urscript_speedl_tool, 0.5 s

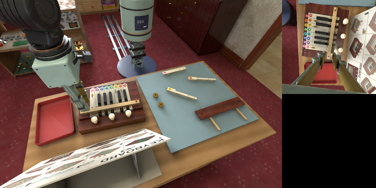R -218 441 302, 2 100 1, 24 0 -97, 31. Camera 1332, 2 78 62, 100 -2 0

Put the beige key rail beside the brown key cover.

speedl(in_tool([-0.012, 0.000, 0.018, 0.00, 0.00, 0.00]), a=5)
rq_move(210)
